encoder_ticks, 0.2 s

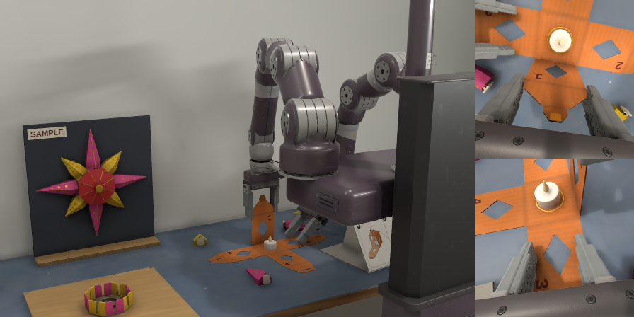R joints 0 58 48 66 83 46 11, 410 -30 20, 0 71 -70, 100 0 0, 50. L joints -18 45 28 83 1 24 17, 458 60 103, 0 -1 -100, 0 100 -1, 77. Torso joints 810. Base. Camera -966 950 655, 85 -48 -23, -50 -87 0
2048,2709,2595,2800,2987,2571,2171,50,1846,2560,2365,2990,2058,2323,2242,77,810,0,0,2048

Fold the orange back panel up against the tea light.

2055,2686,2591,2817,2973,2579,2182,34,1845,2564,2366,2988,2052,2322,2247,72,810,0,0,2048
